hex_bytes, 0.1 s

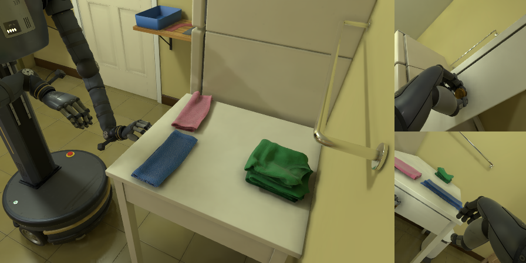R -357 546 732, 45 87 -21, 78 -50 -38, 35, tips 14 22 124, 21 72 126, 4 72 125, -13 72 122, -27 74 109. L -165 705 846, 89 22 -41, -20 98 9, 11, tips 15 -33 123, 21 -58 124, 4 -59 123, -12 -58 122, -27 -60 109. Base. Camera 1422, 2 61 79, 100 -4 0

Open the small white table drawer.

800800800800800800A388008008008008008008008008008008008008008008008018187C28108007FBFE6800800800800800800800800800800800800800800800800800800
